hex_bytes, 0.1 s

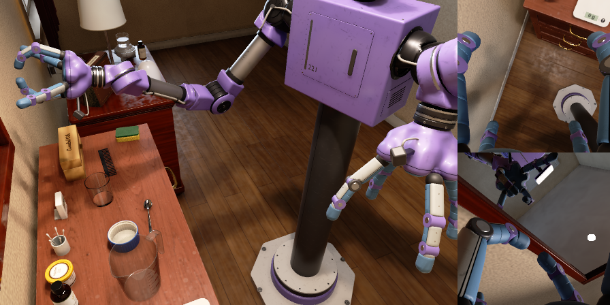R -546 409 826, -89 -25 -38, 26 -97 4, 24, tips 0 -22 163, 146 0 158, 0 22 163, -146 0 157. L 292 491 408, -17 94 -30, -99 -15 7, 195, tips 0 110 179, 110 0 179, 0 -110 179, -110 0 179. Camera 1695, 0 63 78, 100 0 0

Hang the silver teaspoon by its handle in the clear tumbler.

84B7887E68BA7AD853E03800800800800800800800800800800800800800800800800800800000800800800800800800800800800800800800
